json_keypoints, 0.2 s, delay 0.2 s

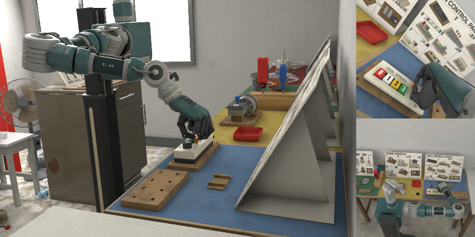R 474 -380 59, 0 2 -100, 100 8 0, 1, tips 18 34 107, 19 56 109, 7 45 63, -10 43 56, -22 41 51. Camera 824 -1332 383, -38 89 -24, 92 38 -6
{"arm": {"points": [474.6, -382.3, 178.6, 463.8, -380.9, 58.6, 485.1, -379.2, 58.7], "thumb": [17.6, 34.1, 106.5], "index": [18.9, 56.0, 108.6], "middle": [6.6, 45.0, 62.6], "ring": [-10.0, 42.6, 56.0], "little": [-21.7, 41.2, 50.9]}}

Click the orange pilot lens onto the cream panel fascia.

{"arm": {"points": [474.2, -385.8, 170.7, 465.5, -382.0, 50.6, 485.9, -380.6, 50.9], "thumb": [18.2, 40.2, 103.1], "index": [20.0, 49.3, 105.0], "middle": [6.6, 44.5, 62.9], "ring": [-10.1, 42.9, 55.8], "little": [-21.2, 41.0, 51.4]}}
